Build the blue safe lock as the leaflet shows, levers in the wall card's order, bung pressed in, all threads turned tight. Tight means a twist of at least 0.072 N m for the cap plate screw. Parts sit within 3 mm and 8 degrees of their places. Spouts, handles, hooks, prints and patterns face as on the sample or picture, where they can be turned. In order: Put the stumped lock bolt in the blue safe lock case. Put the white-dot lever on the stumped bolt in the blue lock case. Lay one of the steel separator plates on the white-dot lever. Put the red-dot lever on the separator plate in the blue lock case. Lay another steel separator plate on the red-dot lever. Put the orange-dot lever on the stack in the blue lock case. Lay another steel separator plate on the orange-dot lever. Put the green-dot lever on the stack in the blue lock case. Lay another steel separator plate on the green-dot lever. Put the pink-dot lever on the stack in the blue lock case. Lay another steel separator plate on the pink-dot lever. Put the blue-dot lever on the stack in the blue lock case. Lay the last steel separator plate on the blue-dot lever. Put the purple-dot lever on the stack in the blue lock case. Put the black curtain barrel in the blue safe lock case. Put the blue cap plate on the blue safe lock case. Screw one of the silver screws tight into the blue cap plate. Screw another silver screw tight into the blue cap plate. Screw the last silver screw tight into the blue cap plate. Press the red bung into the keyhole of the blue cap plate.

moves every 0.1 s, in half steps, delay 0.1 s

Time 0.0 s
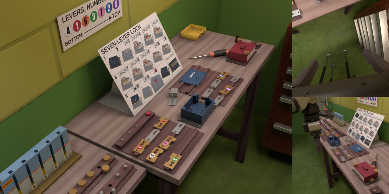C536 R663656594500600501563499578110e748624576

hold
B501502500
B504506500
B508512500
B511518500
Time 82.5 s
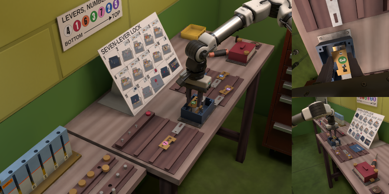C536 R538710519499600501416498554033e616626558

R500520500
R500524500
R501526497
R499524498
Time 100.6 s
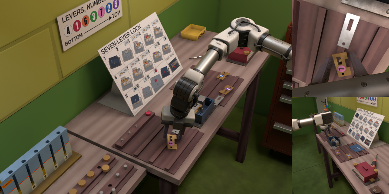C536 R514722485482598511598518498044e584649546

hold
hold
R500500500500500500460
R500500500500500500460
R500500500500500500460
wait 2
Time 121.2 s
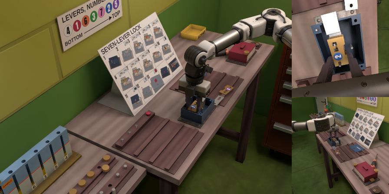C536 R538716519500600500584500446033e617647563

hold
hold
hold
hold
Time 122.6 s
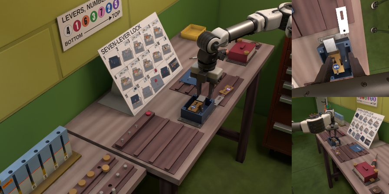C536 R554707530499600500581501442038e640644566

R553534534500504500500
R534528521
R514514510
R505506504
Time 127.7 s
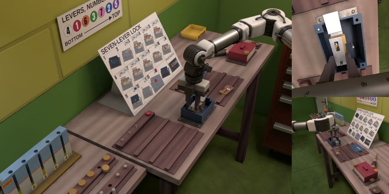C536 R537715520500600500584500446025e616648563

R500500500500500500510
R500500500500500500505
hold
hold
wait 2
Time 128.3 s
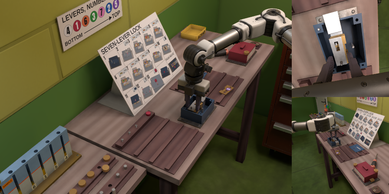C536 R537715520500600500584500446030e616648563

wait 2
R500484500
R503468505
R521456520
R539454536500504500500
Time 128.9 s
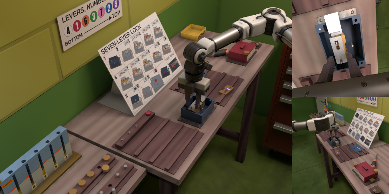C536 R537712520500600500584500446030e617646563

R558468553500506500500
R569484562500508500500
R573496569500508500500
R573500569500508500500
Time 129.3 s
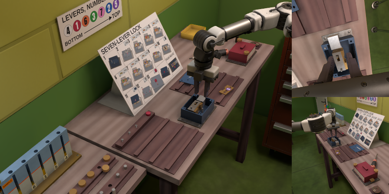C536 R550705532499600500581501442030e637642566

R575500567499508498500
R573500569499510498500
R572506567500510500500
R571514565500508500500
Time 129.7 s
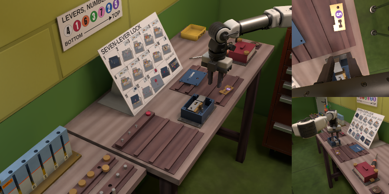C536 R563705545500600500578500437030e652643566

R566526561502508499500
R559536554502508499500e560524485
R542536537
R526528524
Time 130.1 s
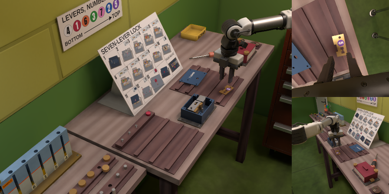C536 R579711559500600500574500432030e670647562

R511516512
hold
hold
hold
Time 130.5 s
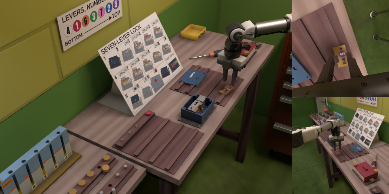C536 R581714561500600501574500432030e671648562

R500508500500500500514
R500520500
R500530500
R500532500
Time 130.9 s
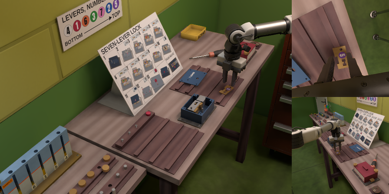C536 R581717561500600500574500432031e671650562

R502526499
R500518500
R500512500
R500508500
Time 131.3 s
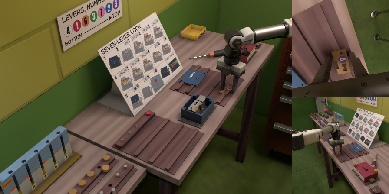C536 R581721561500600501574500432044e671652562

R500504500
R500502500
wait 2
R500500500500500500460
R500500500500500500460
R500500500500500500460
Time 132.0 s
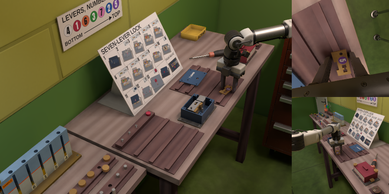C536 R581722561500600500574500432044e671652562

hold
R500500500500500500466
hold
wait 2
R500478500
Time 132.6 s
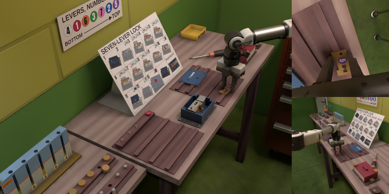C536 R581722561500600500574500432033e671652562

R499454498500504500500
R490434490500528500500
R479428480500554500500
R467442469499580498500
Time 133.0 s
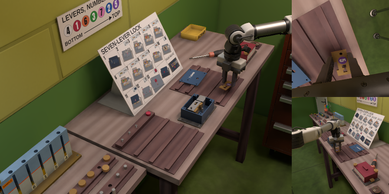C536 R580714560500600501568501427033e671648562

R456464460499596498500
R451484453499604498500
R448494453500606500500e442484511
R449500450500606500500e441484509
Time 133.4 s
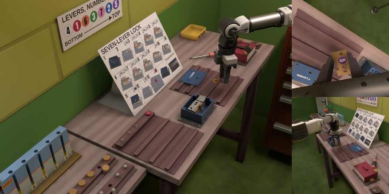C536 R570705551500600500501500400033e658640564

R449500450500606500500e434484506
R449500450501606497500
R447500451502606499500
R448500453500606500500
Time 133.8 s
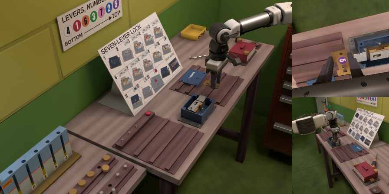C536 R560705540501600500431501427033e644635565

R450500452500606500500
R450502452500606500500
R447504451500606500500
R447510451499606498500e429490488
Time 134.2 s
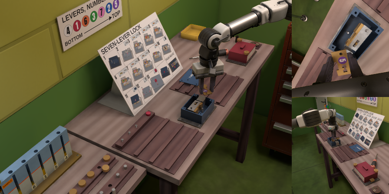C536 R549706530500600500400500495033e630630563

R449514450502598499500e428496486
R457518459502568499500e437498485
R468516471500536500500
R484510484498514501500
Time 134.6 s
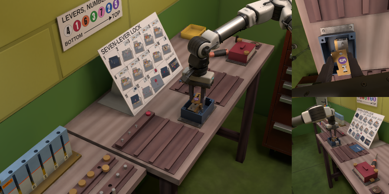C536 R540708521500600500413500549033e619630561

hold
R500500500
R500500500500500500500
hold
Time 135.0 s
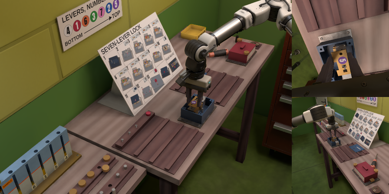C536 R538710519500600499416500554033e617630560

R498502501503500501500
R498506501504500502500
R500510500
R500512500
R500514500
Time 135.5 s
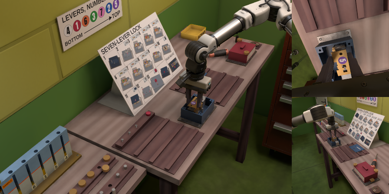C536 R538711519499600501416498554033e616631560

R500516500
R500512500
R500508500
hold
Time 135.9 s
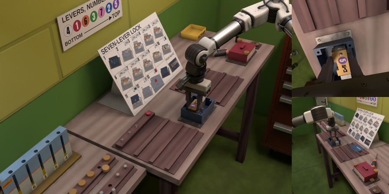C536 R538714519499600501416498554033e616632560

hold
hold
R500500500500500500510
R500500500500500500505
hold
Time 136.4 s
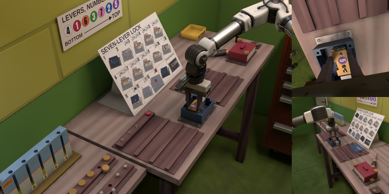C536 R538714519499600501416498554033e615632560

hold
hold
hold
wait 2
R500486500
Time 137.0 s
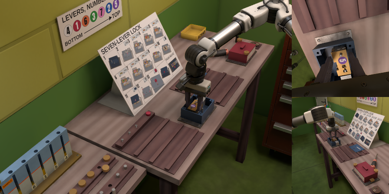C536 R538714519499600501416498554038e615632560

R501466502
R507438510500496500500
R516418523500492500500
R533424548500484500500
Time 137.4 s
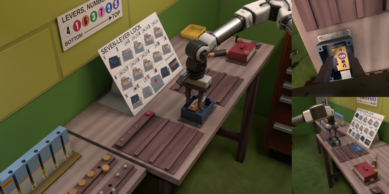C536 R538705521499600501415498553038e620626560

R547446572500474500500
R558472589500468500500
R561490594500464500500e592520515
R564500594499462498500
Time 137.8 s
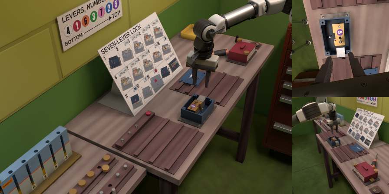C536 R549695536499600501407498536038e638626562

R563502595499462498500
R563502595500462500500
R563500595500464500500
R564500597500464500500
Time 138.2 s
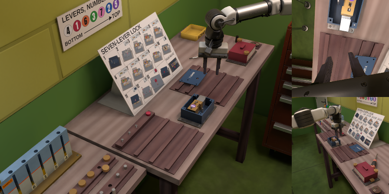C536 R560695554499600500401499512038e651630563

R564500597500462500500
R563500595500462500500
R563500595500462500500
R564502594500462500500
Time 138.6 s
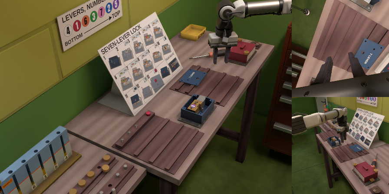C536 R575695577499600499402499482038e666635561

R563502595501462502500
R563500595503462501500
R564500597502462499500
R563500595502462499500
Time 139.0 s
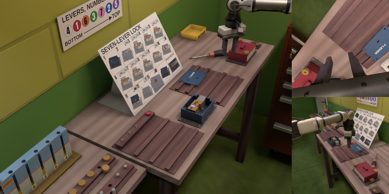C536 R588695597499600500410499456038e672638560

R563502595500464500500
R564502597500464500500
R564502597503462501500
R563502595503462501500
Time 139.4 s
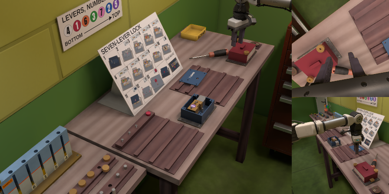C536 R601695618500600499425499434038e671641561

R561506594502464499500
R558520591502470499500
R552534583502478499500
R540536562503486501500
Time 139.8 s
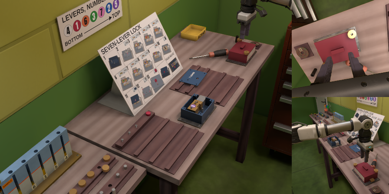C536 R613697635500600499440500420038e667644563

R524532539
R511518519
hold
R498500501500500500500
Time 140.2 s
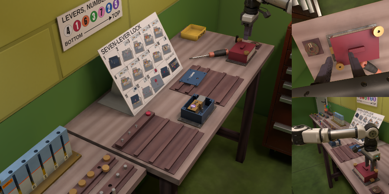C536 R619703644500600500446500416038e662648565

R500500500
hold
hold
B506495500
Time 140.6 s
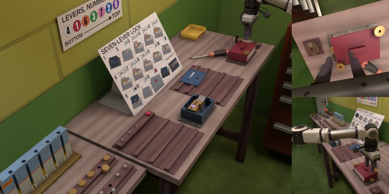C536 R619703645500600500446500416038e661648565

B516486500
B527476500
B535469500
B539466500
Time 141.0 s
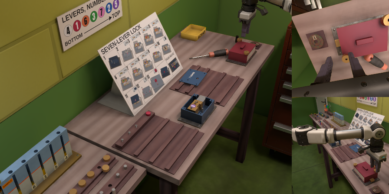C536 R617703655500600500446500416038e660648572

B537467500
B531473501
B521482501
B509492500
